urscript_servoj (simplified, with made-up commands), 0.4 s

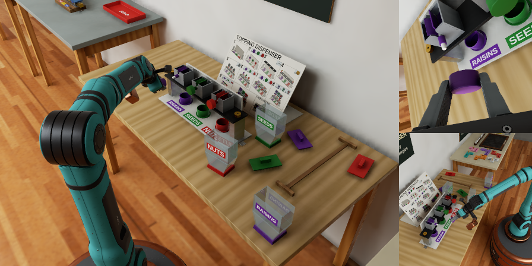R joints -50 -7 116 -22 27 -100, 517 485 206, 58 43 -69, -5 -83 -56, 38. Base. Camera -52 -683 1000, 41 65 -64, 83 -56 -4
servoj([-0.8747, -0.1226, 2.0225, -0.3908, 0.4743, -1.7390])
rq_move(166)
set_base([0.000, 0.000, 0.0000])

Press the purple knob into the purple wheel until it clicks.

servoj([-0.9231, 0.0246, 1.9705, -0.8702, 0.4350, -1.4007])
rq_move(188)
set_base([0.000, 0.000, -0.0002])
